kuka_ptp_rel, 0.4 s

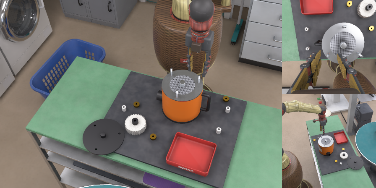R joints -4 0 27 96 1 57 20, 544 42 1134, 0 1 -100, -29 -96 -1, 44. Torso joints 266. Base. Camera 1472 -16 2124, -62 -12 -78, -10 99 -7

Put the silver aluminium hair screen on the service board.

PTP_REL {A1 5.05, A2 0.49, A3 1.52, A4 1.10, A5 0.00, A6 -3.11, A7 -5.06}
